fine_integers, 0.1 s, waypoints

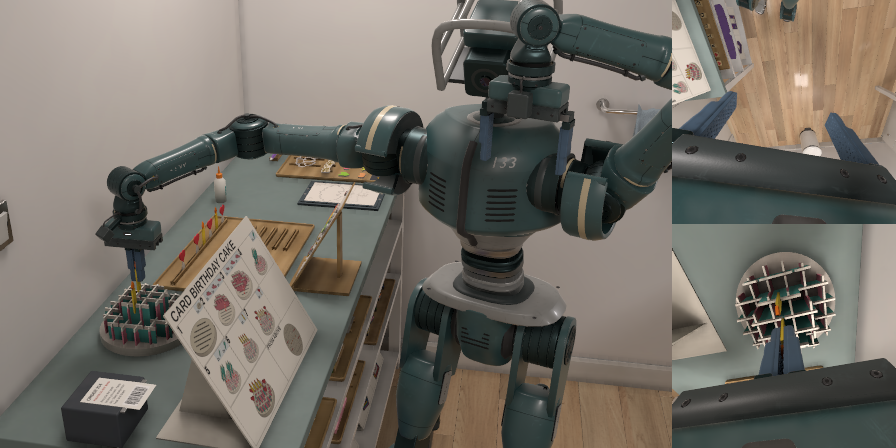R 378 -636 150, -1 0 -100, 34 -94 0, 3. L 314 161 540, 0 0 -100, 0 100 0, 110. Base. Camera 1517 575 1001, -77 -48 -42, -53 85 -1
37820,-63647,14966,-30931,-5409,118,270,31390,16108,54005,-22,31408,-25,11000,0,0,0

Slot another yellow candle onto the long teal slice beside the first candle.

37796,-63666,14785,-30935,-5416,117,0,31387,16102,53975,-17,31407,-19,11000,6,0,-2
